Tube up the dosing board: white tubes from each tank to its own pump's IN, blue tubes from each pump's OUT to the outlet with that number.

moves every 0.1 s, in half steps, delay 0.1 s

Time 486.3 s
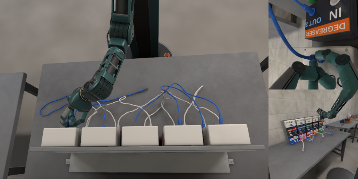C570 R407688281440550438548460422020t500529606i511506652m488507652e465664366

hold
Ri497498496m502499497
Ri512507498m488507498
R500500494
Ri513508499m487508499
Ri506503502m496502502
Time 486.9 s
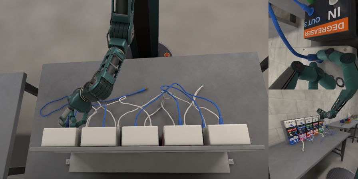C570 R407689280441550437549460422034t500529606i520512650m479512650e465664366

Ri500500502m501499502
Ri497498503m504498502
hold
hold
hold
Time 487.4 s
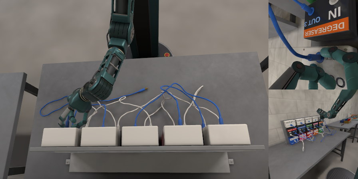C570 R407689280441550437549460422035t500529606i521512652m479512652e465664366

R498502512
R496502522
R493504528
R494504526
R496502516
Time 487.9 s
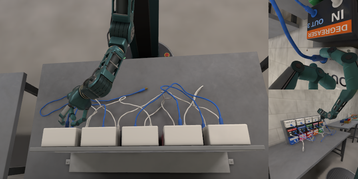C570 R406689284441550437549460422035t500529606i520512653m479512652e465667369

hold
R500500500
hold
Ri492495500m509495501
Ri478487490m522487489
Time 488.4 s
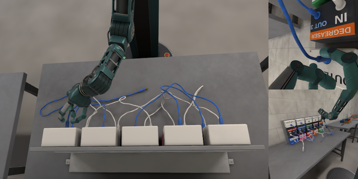C570 R406689286441550437549460422035t500529606i520512653m479512652e465668371

Ri476486486m524486486
Ri479488485m520488485
Ri478487482m522487482
hold
hold
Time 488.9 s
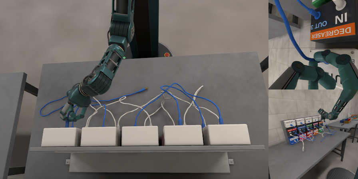C570 R406689286441550437549460422016t500529606i509505649m491505648e465668370

Rm521488483
hold
hold
R502500492
R502500482
R500498476
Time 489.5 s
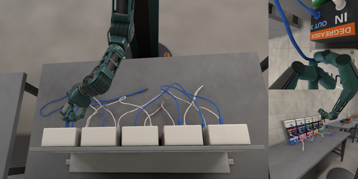C570 R406689285441550437549460422016t500529606i509505649m491505648e465667369

R502498474
R501498466
R501498460
R503498460
R503498460
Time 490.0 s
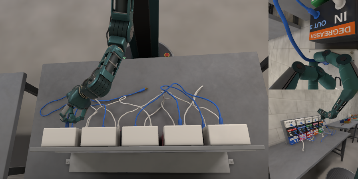C570 R405690284440551439547461421016t500529606i509505647m491505647e464665367

R503498460
hold
R503498462
R502498472
R504498482
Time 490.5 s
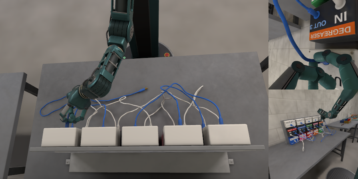C570 R405690284440551438548461421016t500529606i509505647m491505647e465665367

R504498492
R504498500
R504498506
R504498506
R504498506
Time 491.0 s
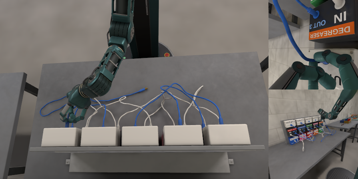C570 R406690284441550437549460422016t500529606i509505648m491505647e465667369

hold
hold
Ri512507505m491505498
Rm489507498
Rm488507498
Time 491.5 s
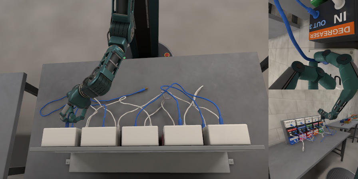C570 R406689285441550437549460422025t500529606i515509651m487508645e465667370

Rm488507503
Rm495503505
R498502500m500500505
Rm503498504
hold
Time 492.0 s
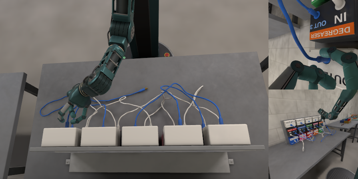C570 R406689285441550437549460422036t500529606i520512653m478513651e465668370

hold
hold
hold
hold
R512490510
R524480524
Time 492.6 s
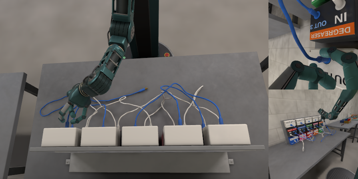C570 R406689285441550437549460422034t500529606i520512653m480512652e465668370

R539474539502498500500
R551474551504494500500
R563478559506490500500
R573484565508484500500
R581494574512478498500
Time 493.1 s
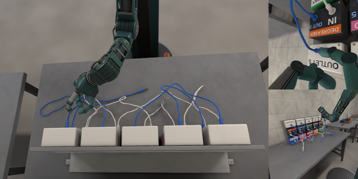C570 R418683297444552436553463424034t500529606i520512653m480512652e472676381

R587500580516472498500
R590510582520466500500
R592518582524460500500
R594526582526454500500
R594530582528450503500
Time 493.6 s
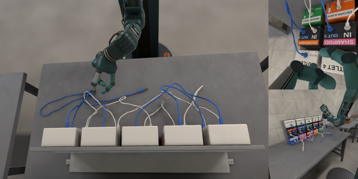C570 R439685316461562432570472435034t500529606i520512653m480512652e477682397

R593536580532448503500
R589538580534446503500
R589542580534444505500
R587544580534440505500
R585544578534438503500
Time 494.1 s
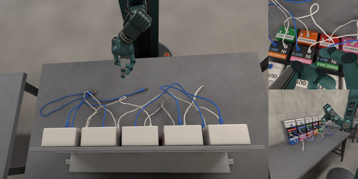C570 R466695339492581442596490473034t500529606i520512653m480512652e478685422

R583544580534438503500
R583546580534438503500
R581546580534436503500
R577544579534436501500
R577544581534434499500
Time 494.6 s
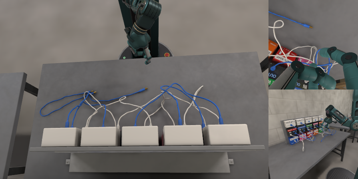C570 R488707360514595471596494526034t500529606i520512653m480512652e471684434

R576544585534434499500
R574546589532436497500
R572544593532440495500
R570542597532442493500
R566538599530448493500
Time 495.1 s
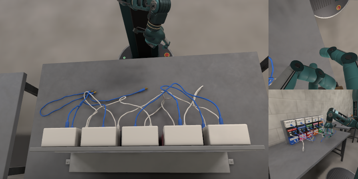C570 R505718382521598506572481567034t500529606i520512653m480512652e465683435

R560536601530456493500
R552532599530466491500
R546528591528474491500
R537522581524484492500
R531516571520490496500
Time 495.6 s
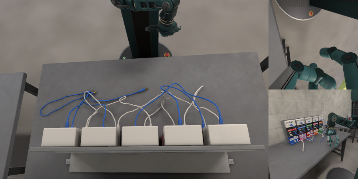C570 R519726408518591538542458581034t500529606i520512653m480512652e460683430

R523510556516496498500
R515508542512498498500
R508504524508500498500
hold
R502500500
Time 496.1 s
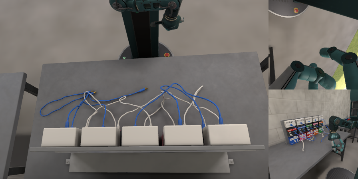C570 R524729422517585550537448577034t500529606i520512653m480512652e459683427

hold
hold
B500500497
B500500491
B500500482
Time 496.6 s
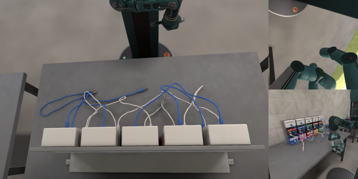C570 R524729422518585550537447576034t500529606i520512653m480512652e459683427

B500500475
B500500468
B500500461
B500500455
B500500449
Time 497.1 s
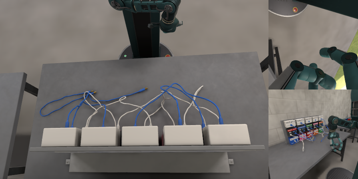C570 R522729417523585548545447572034t500529606i520512653m480512652e458683429

B500500443
B500500437
B500500432
B500500428
B500500424
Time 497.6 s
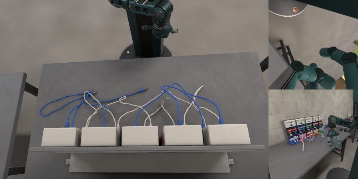C570 R516729408533585542560447560034t500529606i520512653m480512652e456683433

R497500499 B500500421
B500500417
B500500415
B500500412
B500500411
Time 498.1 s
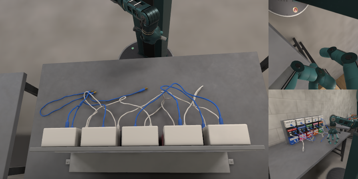C570 R503729397545585529576447538034t500529606i520512653m480512652e455683442

B500500411
B500500411
B500500411
B500500412
B500500414
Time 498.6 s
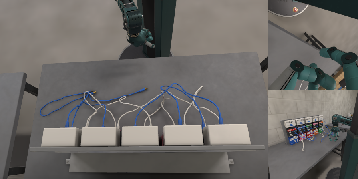C570 R490729392551585515584447515034t500529606i520512653m480512652e456683447

B500500417
B500500420
B500500423
B500500426
B500500431
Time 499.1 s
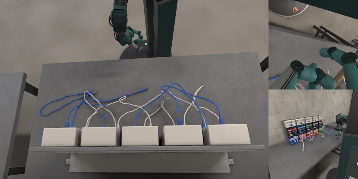C570 R474729391553585498584447488034t500529606i520512653m480512652e459683455

B500500436
B500500442
B500500448
R502500498 B500500454
B500500461
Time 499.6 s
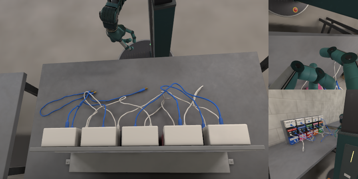C570 R464729393552585487580447471034t500529606i520512653m480512652e463683458

B500500467
B500500474
B500500481
B500500489
B501500497
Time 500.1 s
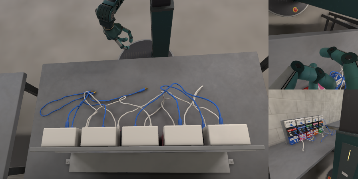C570 R460729394550585483577447465034t500529606i520512653m480512652e464683459

B504500506
B511500518
B519501531
B527501543
B534502552
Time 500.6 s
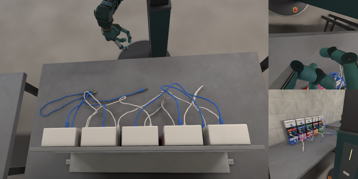C570 R457729392551585487580447470034t500529606i520512653m480512652e456683458

B539502561
R500500498500498500500 B544503569
B548503574
B551504579
B552504581
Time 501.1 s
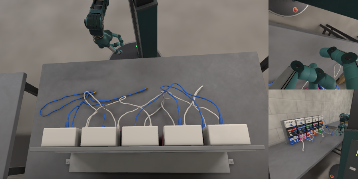C570 R448729386553585499584447489034t500529606i520512653m480512652e435683451

B552504582
B552504580
B550504577
B547504572
R500500500 B542503564
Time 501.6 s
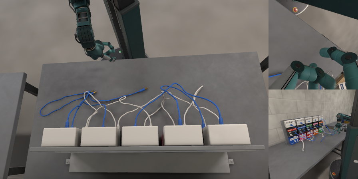C570 R438729376551585514584447514034t500529606i520512653m480512652e407683434

B537502556
B531502546
B523502537
B516501525
B508501512
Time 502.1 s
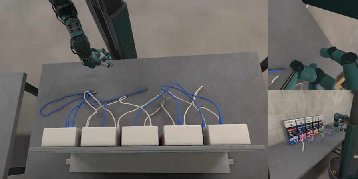C570 R434729367548585523580447529034t500529606i520512653m480512652e391683417

R501500501500502500500
hold
hold
hold
hold
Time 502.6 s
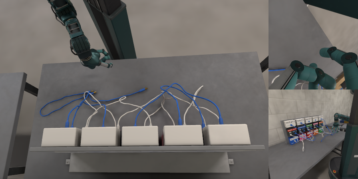C570 R434729367548585523580447529034t500529606i520512653m480512652e391683417

hold
hold
hold
E502500
E518500
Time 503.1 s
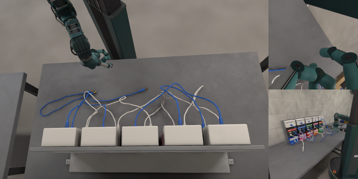C570 R434729367548585523580447529034t500529606i520512653m480512652e391683416

E547500
E582500
E614500
E635500
E644500
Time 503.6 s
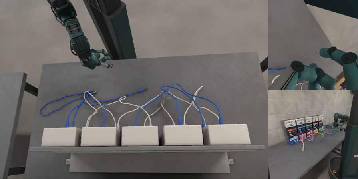C570 R434729367548585523580447529034t500529606i520512653m480512652e391683416

E637500
E617500
E585500
hold
hold
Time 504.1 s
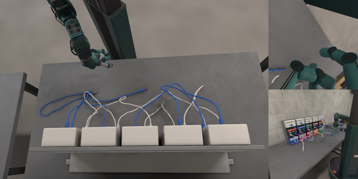C570 R434729367548585523580447529034t500529606i520512653m480512652e391683416

hold
hold
hold
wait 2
R524498488499498496500
R550498476500496492500
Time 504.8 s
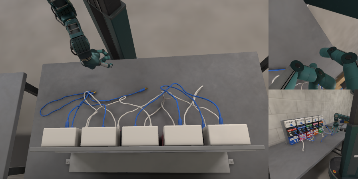C570 R434729367548585523580447529034t500529606i520512653m480512652e391683415

R576496462502496486500
R591496453502496484500
R602498444500496484500
R603502440502498486500
R596512434503502488500
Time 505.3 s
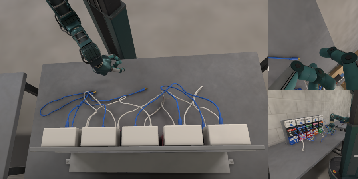C570 R453728357556579526572438531034t500529606i520512653m480512652e398685402

R580522430502502492500
R555530434502502494500
R530534440
R509540451
R499540465498502499500
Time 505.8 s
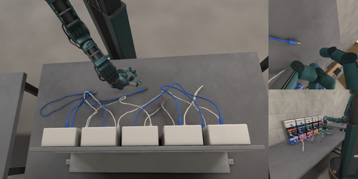C570 R472735339561574527568433529034t500529606i520512653m480512652e411683382

R497536481
R499530489
R499518496
hold
hold
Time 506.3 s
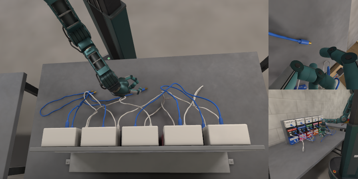C570 R472742335562574526568433529034t500529606i520512653m480512652e412682380

hold
R507522504501502498500
R513542505
R516554502501504498500
R515554498
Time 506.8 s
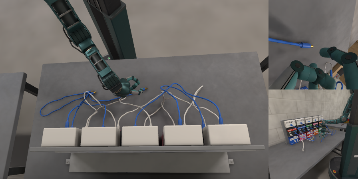C570 R473748336563574526568432528034t500529606i520512653m480512652e412682380

R509550496500504500500
R503542497
R500532500
R498522501
R498512501
